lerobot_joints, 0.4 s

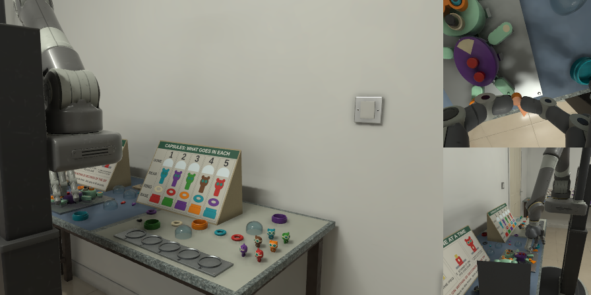R joints -86 42 -14 124 19 22 151, 185 391 62, 1 -5 -100, -26 -97 4, 9, tips 0 -18 158, 30 111 168, 0 15 160, -30 111 167. Torso joints 854. Base. Camera -376 -929 441, 73 67 -15, 67 -74 1
{"j1.pos": -86.2, "j2.pos": 41.7, "j3.pos": -14.0, "j4.pos": 124.4, "j5.pos": 19.5, "j6.pos": 21.8, "j7.pos": 150.7, "grip.pos": 6, "thumb_x.pos": 0.0, "thumb_y.pos": -17.6, "thumb_z.pos": 157.8, "index_x.pos": 30.3, "index_y.pos": 110.9, "index_z.pos": 167.6, "middle_x.pos": 0.0, "middle_y.pos": 14.7, "middle_z.pos": 160.2, "ring_x.pos": -30.3, "ring_y.pos": 111.2, "ring_z.pos": 167.3, "t1.pos": 854.5, "forward.pos": 0.0, "left.pos": 0.0, "turn_left.pos": 0.0}

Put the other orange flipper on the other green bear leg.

{"j1.pos": -86.4, "j2.pos": 44.0, "j3.pos": -13.6, "j4.pos": 121.8, "j5.pos": 19.1, "j6.pos": 22.2, "j7.pos": 150.1, "grip.pos": 0, "thumb_x.pos": 0.0, "thumb_y.pos": -16.9, "thumb_z.pos": 157.1, "index_x.pos": 30.3, "index_y.pos": 111.6, "index_z.pos": 167.4, "middle_x.pos": 0.0, "middle_y.pos": 12.4, "middle_z.pos": 159.1, "ring_x.pos": -30.3, "ring_y.pos": 111.2, "ring_z.pos": 167.3, "t1.pos": 854.4, "forward.pos": 0.0, "left.pos": 0.0, "turn_left.pos": 0.0}
